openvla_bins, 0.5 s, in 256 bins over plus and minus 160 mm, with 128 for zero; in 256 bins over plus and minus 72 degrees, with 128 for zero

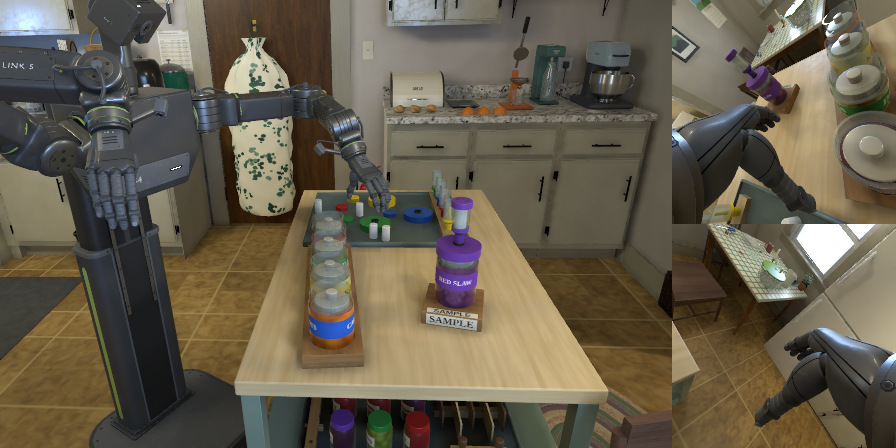R -306 -23 738, 3 92 40, 32 37 -87, 81, tips 13 -10 103, 18 89 104, 3 90 105, -11 90 102, -24 88 86. L 68 -51 1211, 3 92 39, -58 -30 76, 81, tips 13 19 99, 18 -97 99, 3 -98 101, -10 -98 97, -24 -95 81. Base. Camera 1447, -2 -92 -39

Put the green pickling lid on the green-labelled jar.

128 128 128 128 128 128 255 128 128 128 128 128 128 128 128 128 128 128 128 128 128 128 148 103 214 128 131 129 255 128 128 128 128 128 128 128 128 128 128 128 128 128 128 128 128 128 128
